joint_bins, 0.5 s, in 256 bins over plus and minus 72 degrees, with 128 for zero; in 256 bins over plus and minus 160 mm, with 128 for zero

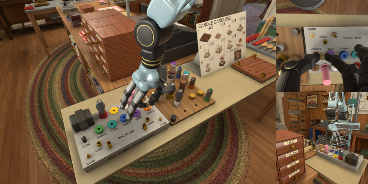R joints 24 30 15 120 -11 29 -64, 610 -105 130, 3 3 -100, 48 88 5, 7, tips 0 -16 174, 30 94 177, 0 14 178, -30 95 176. Torso joints 506. Camera 398 239 560, 44 -59 -68, -82 -58 -3

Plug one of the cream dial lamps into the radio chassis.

125 131 127 132 126 121 129 0 128 128 128 128 128 128 128 128 128 128 128 128 128
